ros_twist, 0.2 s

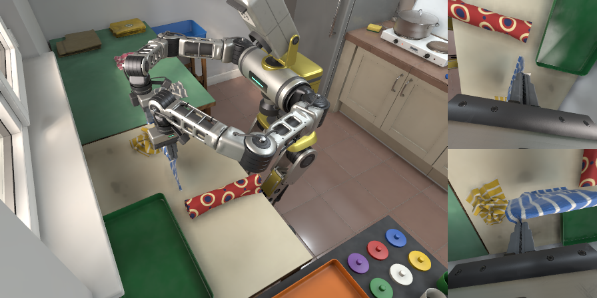R 500 -104 253, 0 1 -100, -2 100 1, 1. L 487 89 234, -1 0 -100, 100 1 -1, 3. Base. Camera 645 728 919, -33 -61 -72, -88 47 0

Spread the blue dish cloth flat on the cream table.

right_twist: {linear: {x: 0.073, y: 0.003, z: 0.029}, angular: {x: 0.00, y: 0.00, z: 0.00}}
right_gripper: {position: 0.000}
left_twist: {linear: {x: 0.070, y: 0.000, z: 0.030}, angular: {x: 0.00, y: 0.00, z: 0.00}}
left_gripper: {position: 0.006}
cmd_vel: {linear: {x: 0.000, y: 0.000}, angular: {z: 0.00}}
